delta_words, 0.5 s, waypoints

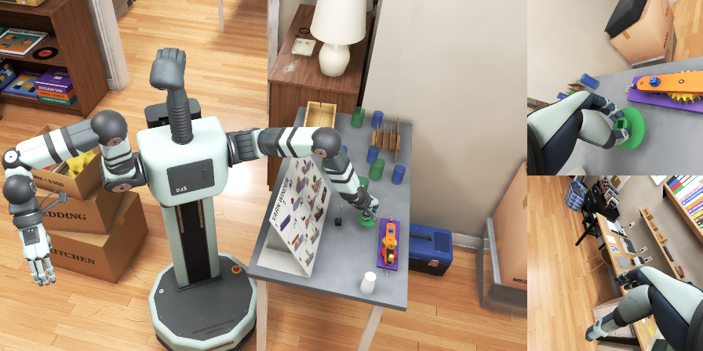R -517 976 657, 0 100 0, 33 0 -94, 81, tips 13 -10 103, 18 89 104, 3 90 105, -11 90 102. L 405 1315 1104, 1 100 0, -71 1 -71, 18, tips 13 -22 104, 20 -53 105, 6 -54 105, -8 -36 47. Base. Camera 1382, 1 71 71, 100 -1 0

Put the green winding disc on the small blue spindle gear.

R right 0 L right 74 up 29 near 40 tipaway 1 cw 13 tipleft 1 close 15t501487497i499506498m500508497r500500500 B500500500
